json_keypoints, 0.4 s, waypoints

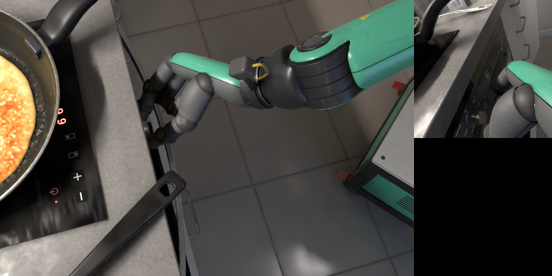R 607 646 807, 25 75 -61, 84 -48 -25, 11, tips 20 36 153, 24 79 154, 9 54 82. Camera 399 822 1406, 20 -32 -92, -82 -58 2
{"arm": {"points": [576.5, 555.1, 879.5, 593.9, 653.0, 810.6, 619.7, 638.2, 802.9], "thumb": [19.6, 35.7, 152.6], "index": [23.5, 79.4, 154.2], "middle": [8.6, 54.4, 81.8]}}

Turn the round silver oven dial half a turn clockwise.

{"arm": {"points": [591.4, 542.6, 867.3, 599.8, 648.9, 811.2, 615.0, 640.5, 801.2], "thumb": [24.6, 55.8, 146.5], "index": [26.5, 60.4, 148.2], "middle": [8.6, 55.4, 78.8]}}
